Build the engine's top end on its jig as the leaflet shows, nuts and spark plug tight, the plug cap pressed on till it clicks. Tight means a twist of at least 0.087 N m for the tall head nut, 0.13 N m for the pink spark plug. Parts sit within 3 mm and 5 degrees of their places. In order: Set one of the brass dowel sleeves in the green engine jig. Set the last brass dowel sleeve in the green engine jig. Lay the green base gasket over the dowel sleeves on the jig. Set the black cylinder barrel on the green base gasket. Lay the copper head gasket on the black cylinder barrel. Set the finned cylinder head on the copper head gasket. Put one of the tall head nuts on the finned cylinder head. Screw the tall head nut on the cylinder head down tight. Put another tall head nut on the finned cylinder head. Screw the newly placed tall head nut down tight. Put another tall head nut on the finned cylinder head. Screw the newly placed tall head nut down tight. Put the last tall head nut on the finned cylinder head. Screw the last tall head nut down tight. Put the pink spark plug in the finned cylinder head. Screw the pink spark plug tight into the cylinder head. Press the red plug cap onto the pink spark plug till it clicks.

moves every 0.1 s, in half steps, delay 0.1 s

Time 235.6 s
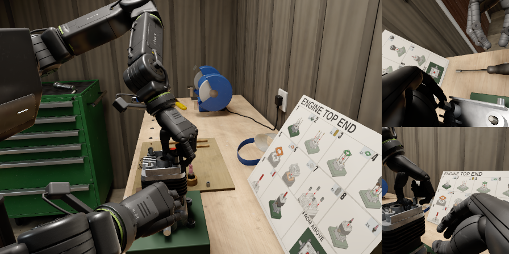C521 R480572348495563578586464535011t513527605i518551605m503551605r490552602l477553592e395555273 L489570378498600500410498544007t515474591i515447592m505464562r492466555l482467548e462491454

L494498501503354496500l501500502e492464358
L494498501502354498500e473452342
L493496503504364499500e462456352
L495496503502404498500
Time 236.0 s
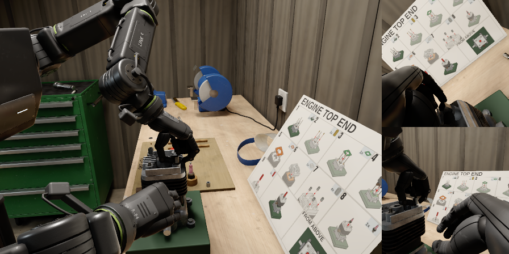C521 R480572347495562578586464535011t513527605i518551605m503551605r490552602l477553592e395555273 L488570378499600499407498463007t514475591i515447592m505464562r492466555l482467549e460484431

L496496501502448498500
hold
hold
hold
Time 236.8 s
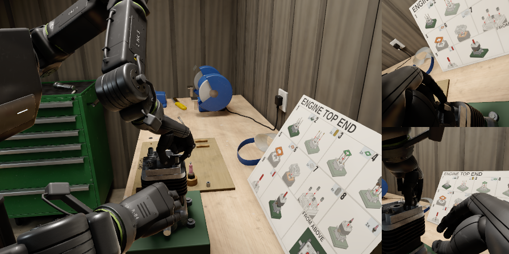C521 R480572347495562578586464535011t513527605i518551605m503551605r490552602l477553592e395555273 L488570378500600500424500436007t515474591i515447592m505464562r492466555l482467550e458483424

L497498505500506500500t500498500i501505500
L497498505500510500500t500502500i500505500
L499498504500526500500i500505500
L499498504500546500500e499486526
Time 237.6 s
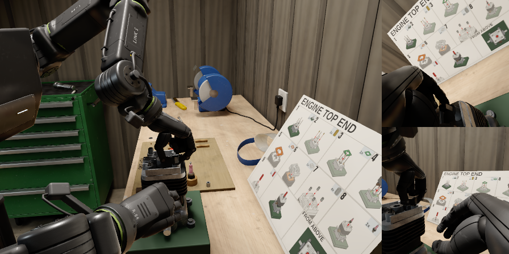C521 R480572347495562578586464535011t513527605i518551605m503551605r490552602l477553592e395555273 L488569378499600501402500482001t515473590i516454592m505464561r492466554l482467549e460483439

L500498500498646500500i501508495m500500497l500500498e509540630
L498498500498644500500m500500497r500500498e505550619
L496498499498630500500r500500498l501499498
L498498502496614499500m500500497r500500498l501499498
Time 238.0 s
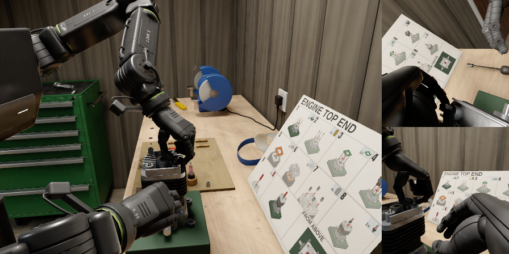C521 R480572347495563578586464535011t513527605i518551605m503551605r490552602l477553592e395555273 L489570377499600502420498560001t515472590i516454592m505463557r492466551l482467546e461489458

L498498500496602499500e501528535
L498496500496598499500m500500498r500500498l500500498
L498496500496598499500
L498496500496604501500m500499498r499499498
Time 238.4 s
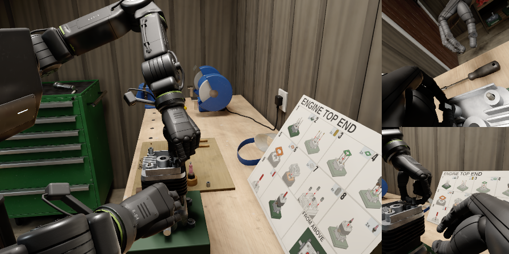C521 R480572347495562578586464535011t513527605i518551605m503551605r490552602l477553592e395555273 L488570377500600502468498595000t515472590i516454592m505463554r492466549l482466544e462497464

L498498502498618502500
L496498501498632502500e527596456
L494498501497642504500
L494498501497634504500r500499499l500499499e524542401
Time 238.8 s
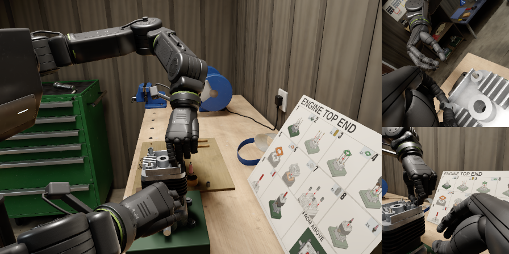C521 R480572347495563578586464535011t513527605i518551605m503551605r490552602l477553592e395555273 L488570377501600502534498594001t515471590i516453592m505462553r491466548l482466543e466513460

L494496501497596504500
hold
hold
L497496504
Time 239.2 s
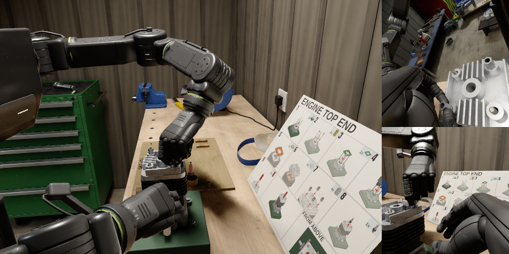C521 R480572347495562578586464535011t513527605i518551605m503551605r490552602l477553592e395555273 L488570376499600500576501565001t515472590i516454592m505462553r492465547l482465542e468516451

hold
Lr500499500
Lt500497499i501504498
L497496504500496500500t500501500i500500501r500501500
L497496504500482500500i500499500r500501500
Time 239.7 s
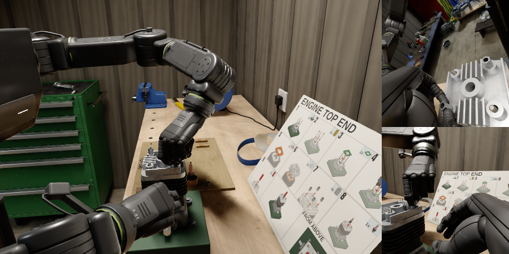C521 R480572347495562578586464535011t513527605i518551605m503551605r490552602l477553592e395555273 L488569376499600500576500565002t515472590i516453592m505462553r492464547l482465542e468516451

L499498504500460500500t500501499i500498499e496492530
L501500504500428498500t500502500i499498499
L501500504500396498500t500503500i499497500e481460574
L501500504500374498500
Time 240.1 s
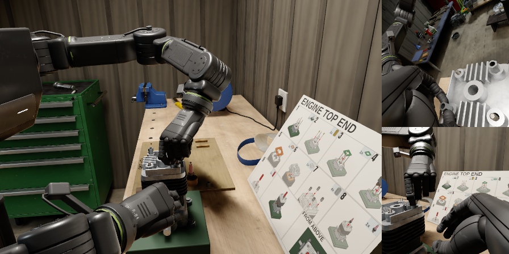C521 R480572347495562578586464535011t513527605i518551605m503551605r490552602l477553592e395555273 L488569376500600501557499582005t515474590i515451592m505462553r492465547l482465542e466513458

L501498504498362498500t501500500i500498500e472404547
L499496504496370499500t500499500
L498496502494390499500i500498499m500501504r500501503l500501502e468358467
L495496503496408499500m500500505l501502503e467368440
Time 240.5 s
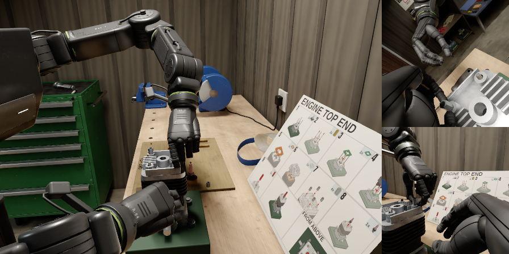C521 R480572348495563578586464535011t513527605i518551605m503551605r490552602l477553592e395555273 L489570377500600502485498599007t515475590i515448592m505463553r492465547l482465543e462495463

L493498505500416502500m500500506r500501506l500502505e477416451
L493500507500402502500m500500505l500501503e500494488
L497498505500380500500m500500504e518536493
L503496505499362496500t500499500m500500503r500500502l500500501
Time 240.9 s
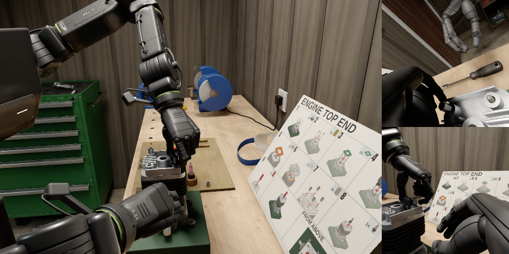C521 R480572347495562578586463535011t513527605i518551605m503551605r490552602l477553592e395555273 L488570377498600502438497578007t515475590i515447591m505463560r492467553l482467547e460488458

L503494505499354494500l500500501e521518427
L498496502499352496500l500500501e510490390
L496496501501354496500r500499501l501500501e495470364
L494498501502354498500l501500501e479460351
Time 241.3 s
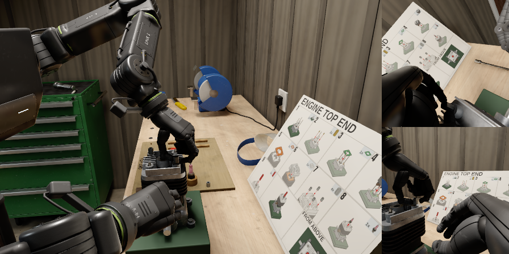C521 R480572348495563578586464535011t513527605i518551605m503551605r490552602l477553592e395555273 L489570378498600499400499508007t515474590i515447591m505463562r492467555l482467548e462488444

L493498503504358499500r500500501l500500502e462456345
L493496503502394498500l500500501e465468381
L495496503502440498500
hold
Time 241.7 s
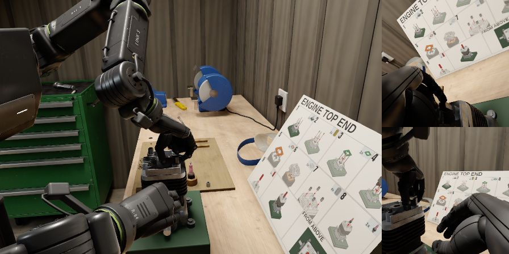C521 R480572347495562578586464535011t513527605i518551605m503551605r490552602l477553592e395555273 L488569378500600500420500440007t515474590i515447591m505463562r492466556l482467550e457482424

hold
hold
hold
L498500502500502500500t499501500i500505500
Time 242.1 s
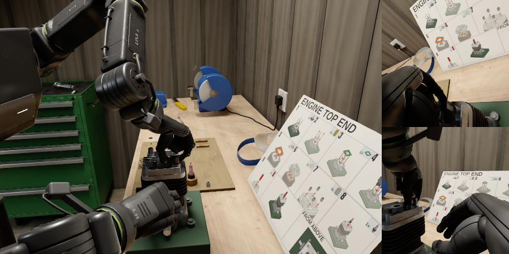C521 R480572348495563578586464535011t513527605i518551605m503551605r490552602l477553592e395555273 L488569378500600500424500436007t515475591i515447591m505463562r492466556l482467550e457481423

L498500502500504500500
L497500504500506500500i501505500
L497498504500510500500i500505500
L498498502500526500500i500505500
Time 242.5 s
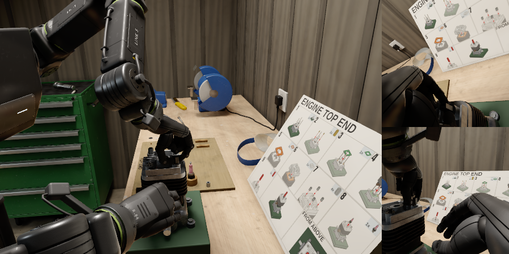C521 R480572347495562578586464535011t513527605i518551605m503551605r490552602l477553592e395555273 L488569378500600500422500437005t514475591i515452592m505463562r492466556l482467550e457481424

L500498502500546500500i501505500
L500500502500582500500t501497499i501502498e515504568
L500500502500612502500t501494498i501504496m500500498r500500498l500500499e527524609
L500500500498634502500t501491497i501507495m500500497l501500498
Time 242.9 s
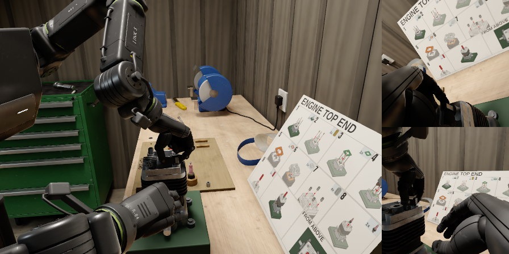C521 R480572347495562578586464535011t513527605i518551605m503551605r490552602l477553592e395555273 L488569378500600501407500464003t514475590i516454592m505463562r492466556l482467550e458481433

L500498500498642502500r500500497e519538640
L498498500498644500500i502508496m500500497l501500498e511548637
L496498499498642500500t501492497r500500498l500500498
L496500499498630500500t501493497i501509495m500500497r500500498l500500498
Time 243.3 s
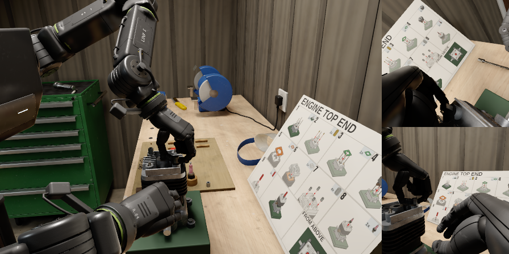C521 R480572347495563578586464535011t513527605i518551605m503551605r490552602l477553592e395555273 L489569378499600501409498542001t514472590i518454592m505463558r492467553l483467547e461488455

L496498499496614499500r500500498l500500498e493508544
L496496499496600499500e503532537
L498496500496596499500m500500498r500500498l500499498e513574546
L498498500496598499500
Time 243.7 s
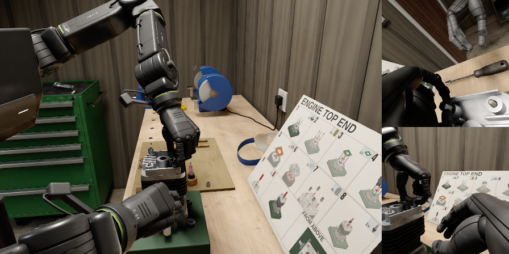C521 R480572347495562578586464535011t513527605i518551605m503551605r490552602l477553592e395555273 L489570377500600502454498589000t513471590i519455592m505463556r492467551l482467545e461492462

L496498501498606502500
L496498501498620502500t503493497i498509495m500499498r500499498l500499499
L494498501497632504500e527596455
L494498501497642504500
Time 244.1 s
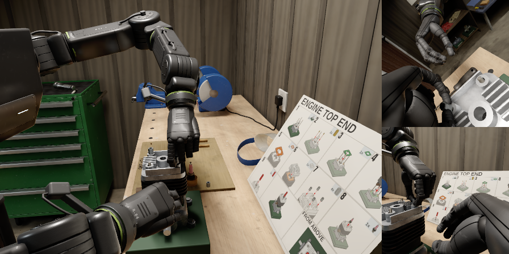C521 R480572347495563578587464535011t513527605i518551605m503551605r490552602l477553592e395555273 L489570377501600502514498599000t514471590i518454592m505462553r492466548l482466543e465511463

L491498502497636504500e524540401
L493498503495596503500r499499499e516520422
L495498503498550502500
hold
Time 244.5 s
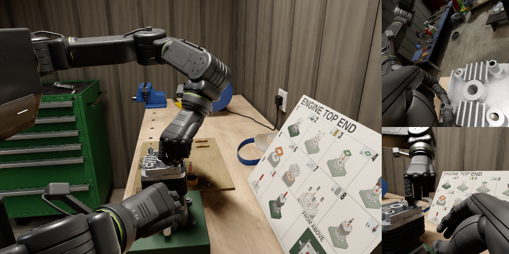C521 R480573347495562578586464535011t513527605i518551605m503551605r490552602l477553592e395555273 L488570376499600500574500567001t514472590i517454593m505462553r492465547l482465543e468516451

Lt502494497i500508495r500499500
Lt502495498i500507496
Lt503494498l500499500
Lt501497499i501504498
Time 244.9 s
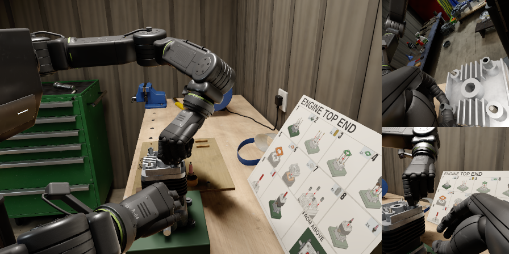C521 R480572347495562578586464535011t513527605i518551605m503551605r490552602l477553592e395555273 L488570376499600500576500565001t515472590i515454593m505462553r492464547l482465543e468516451

L497498504500496500500t499500500i501500500r500501500l500501500
L499498504500482500500t499501500i500499500l500501500
L499498504500460500500t500502500i500498500
L501498504500428498500t501502499i500498499
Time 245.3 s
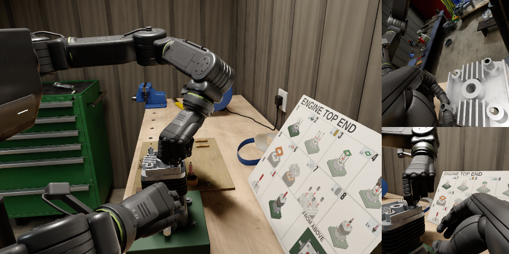C521 R480572347495562578586464535011t513527605i518551605m503551605r490552602l477553592e395555273 L488569376499600501570500571004t514474591i516452593m505462553r492465547l482466543e467515453

L501500504500396498500t501503499i500497499e481462576
L501498504500374498500t500502500i500496500
L501498504498366498500t500500501
L498496502496374499500t500499500i500498500e471382513
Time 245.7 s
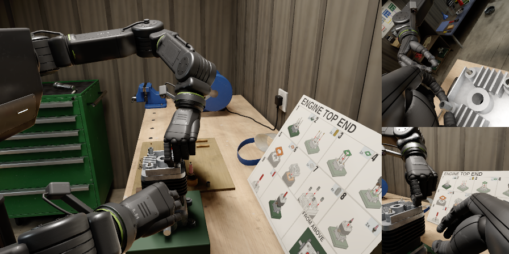C521 R480572348495563578586464535011t513527605i518551605m503551605r490552602l477553592e395555273 L489570377500600503514497599008t514476590i516448593m505462553r492465547l481466543e464507464

L496496501494394499500t500499500i499498499m500501504r500500502l501501502e467358469
L496496501496410499500t500499500m500502506r500501505l501501504e464354434
L497496505498422500500m500501506r500500504l500500503e470392437
L495498507502414502500m500500505r500500502l500500502e493470476
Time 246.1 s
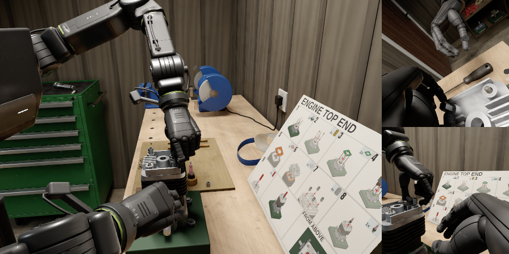C521 R480572347495562578586464535011t513527605i518551605m503551605r490552602l477553592e395555273 L489570377500600501458499591007t514475590i515446592m505464558r492466551l482467546e459484457

L495498505500392502500r500500502l500500501e515536505
L501498506498370498500i500501500m500500502l500500501
L505494505497356495500r500500502l500500501
L502494502499354496500m500500501r500500502l500500501e517506407
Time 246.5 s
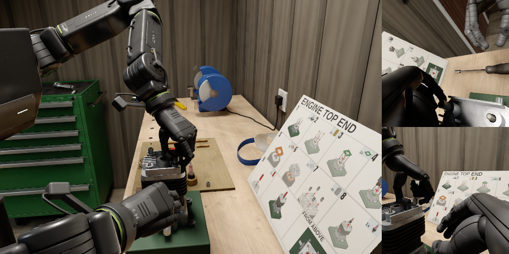C521 R480572348495563578586464535011t513527605i518551605m503551605r490552602l477553592e395555273 L489570378498600501411498546007t514474590i515447592m505464561r492466553l482466548e461489455

L496498501501354496500l500500501e501478374
L494498501502354498500l500500501e486466354
L491498502504354499500r500500501e468456343
L491496504504378499500e464464366
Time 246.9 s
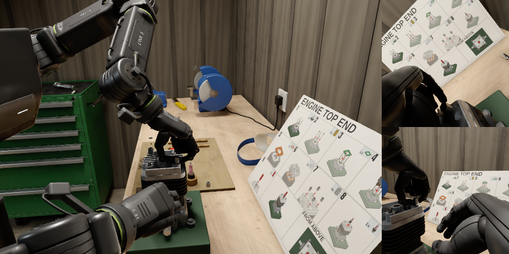C521 R480572347495562578586464535011t513527605i518551605m503551605r490552602l477553592e395555273 L488570378499600499406499465007t514475590i515447592m505464562r492466555l482467549e460485434

L493496503502422498500l501501501e471476411
hold
hold
hold
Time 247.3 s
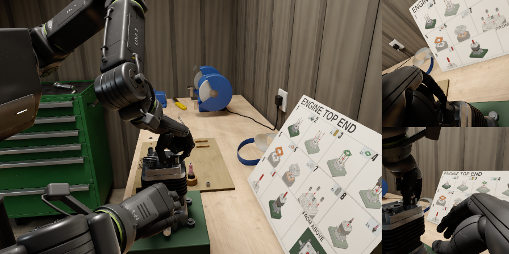C521 R480572347495562578586464535011t513527605i518551605m503551605r490552602l477553592e395555273 L488569378500600500423500436007t514475590i515447592m505464562r492466556l482467550e457481424

hold
L498500502502502500500t500498500i500503500
L500500502500504500500t500496500i500505500
L499500504500506500500i500505500
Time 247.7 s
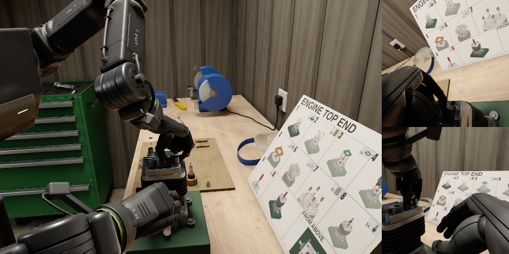C521 R480572347495562578586464535011t513527605i518551605m503551605r490552602l477553592e395555273 L488569378500600500423500436004t514473590i515450592m505464562r492466556l482467550e457481423

L499498504500510500500t501502500i501505500
L499498504500526500500i501505500
L500498502500546500500t500502500
L500500502500582502500t500496499i500502498e515504568
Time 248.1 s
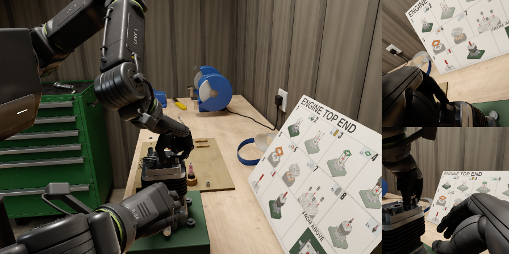C521 R480572347495562578586464535011t513527605i518551605m503551605r490552602l477553592e395555273 L488569378500600500416500446004t515475591i516454593m506464562r492466556l482467550e457481426

L500500500500612502500t500493497i501505496m500500498r500500498l500500498e527522609
L500500500498634500500t501491496i502507495m500500497
L500498500498642500500r500500497l501500498e521540641
L498498500498644500500t501492497i500508496m500500497l501499498e513552639
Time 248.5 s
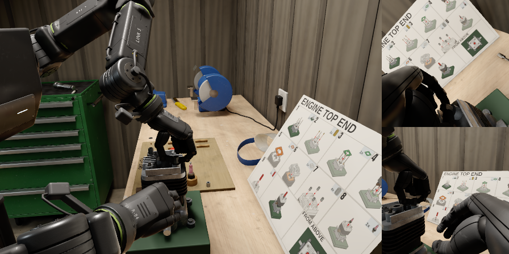C521 R480572348495563578586464535011t513527605i518551605m503551605r490552602l477553592e395555273 L489570378499600501401499512001t514472590i518454592m506464559r492466553l482467548e460484444

L498498500498642500500r500500498
L498498502498630500500m500500497r500500498l500500498
L498498502496614499500r500500498l500500498
L498498500496600499500e500520531
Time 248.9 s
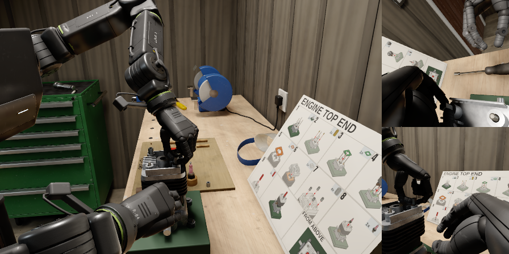C521 R480572347495562578587464535011t513527605i518551605m503551605r490552602l477553592e395555273 L489570377499600502437498578001t515471590i515453592m506464556r492466551l482467545e460488459

L498498500496596499500i502509495m500500498r500500498l500500498
L498498500498596500500
L498498500498602502500
L496498501498616502500i501509494m500499498r500499498l500499499
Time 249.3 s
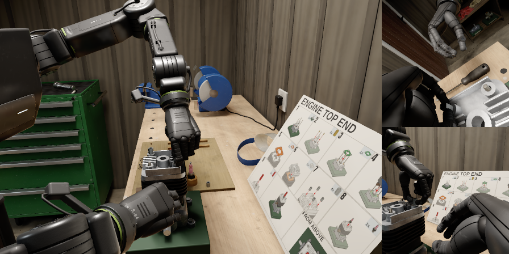C521 R480572347495563578586464535011t513527605i518551605m503551605r490552602l477553592e395555273 L489569377500600502487498599001t515472590i516453592m506463554r492466549l482467544e462500465

L496498501498630502500e528602461
L494498501497640504500
L493498503497638504500e523546405
L493498503497600504500i502509495r499499499l500499500
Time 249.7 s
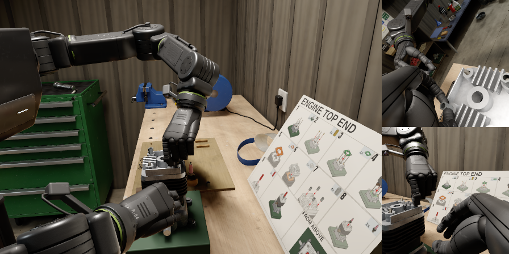C521 R480572347495563578586464535011t513527605i518551605m503551605r490552602l477553592e395555273 L488569376500600501559499581001t515471590i515453592m506463553r492465548l482466543e467515457

L495498503498556502500
hold
hold
Lt501494498r500499500
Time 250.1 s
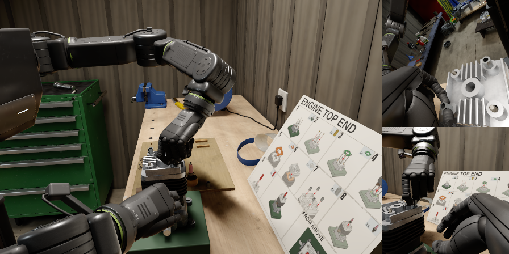C521 R480572347495562578586464535011t513527605i518551605m503551605r490552602l477553592e395555273 L488569376499600500577501564001t514471590i517453592m506463553r491465547l482465543e468516451

L497498504t502493497i501510494
Lt501497498i500505497
L497498504500496498500t500500499i501500500r500501500
L499498504500482498500t500501500i501499500
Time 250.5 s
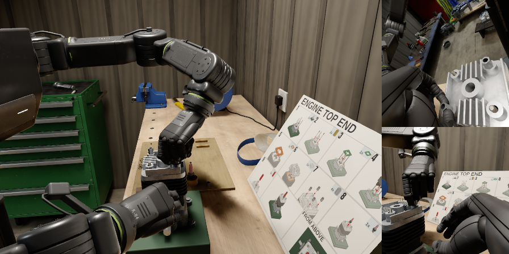C521 R480572347495562578586464535011t513527605i518551605m503551605r490552602l477553592e395555273 L488569376499600500576500565002t514472590i516453592m506463553r491464547l482465543e468516451

L499498504500462500500t500501500i501498500e497488526
L499498504500432500500t500502500i500498500
L501498504500398500500t500503500i500497500e482460570
L501500504500374500500i500497500
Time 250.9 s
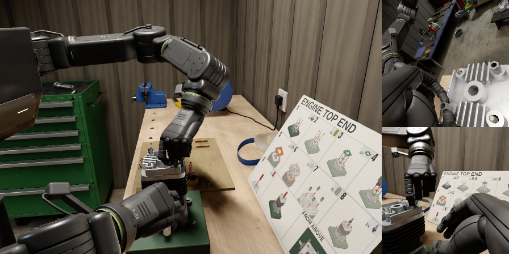C521 R480572347495562578586464535011t513527605i518551605m503551605r490552602l477553592e395555273 L488570377500600501552499586006t514475590i517450593m506463553r491465547l482465543e466513458

L501498504500362498500t500501500i499496499m500501503r500500501l500501501
L497496504498370500500t500499500m500501505r500502502l500500502e469378512
L496496501496390499500m500500505r500501505l500501503
L496496501496410499500i499500500m500500505e464360436
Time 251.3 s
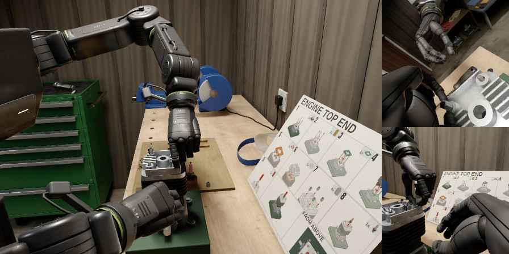C521 R480572348495563578586464535011t513527605i518551605m503551605r490552602l477553592e395555273 L489570377500600502480498598007t514475590i516447592m506463557r492466550l482465545e461495463

L497498504498422500500m500500504l501502503e470394435
L495500505500414500500m500500503r500500502l501501503e491466472
L496498507500392500500m500500502l501501502e513526496
L501496506498370498500r500500502
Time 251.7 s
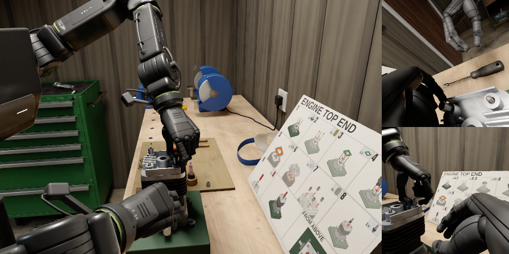C521 R480572347495562578586464535011t513527605i518551605m503551605r490552602l477553592e395555273 L488570377498600502436497577007t514475590i515447592m506463561r492466553l482467548e459485456

L505494505497358495500r500500502l500500502
L502494502499354496500e516508409
L496496501501354496500e507494383
L492498500502354498500e491476363
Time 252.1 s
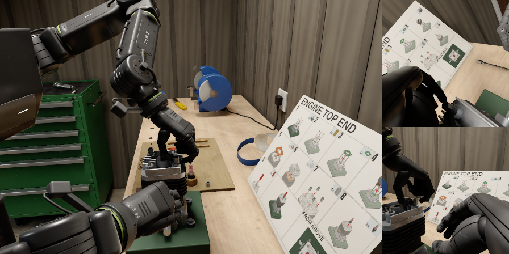C521 R480572348495563578586464535011t513527605i518551605m503551605r490552602l477553592e395555273 L489569378499600499400499506007t514475590i515447592m506464562r492466555l482467550e462487446

L491500502504354499500e473466350
L491498504504378499500t501499500e469472371
L493496503502422498500e478484418
hold
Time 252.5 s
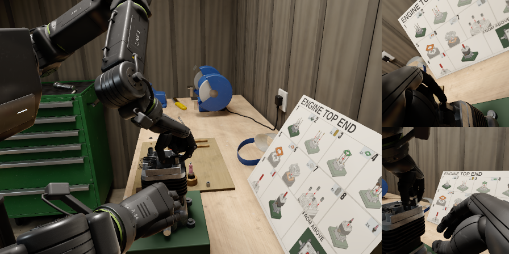C521 R480572347495562578586464535011t513527605i518551605m503551605r490552602l477553592e395555273 L488569378500600500421500439007t515475590i515447592m506464562r492466555l482467550e458483426

hold
hold
hold
Lt499501500i500503500
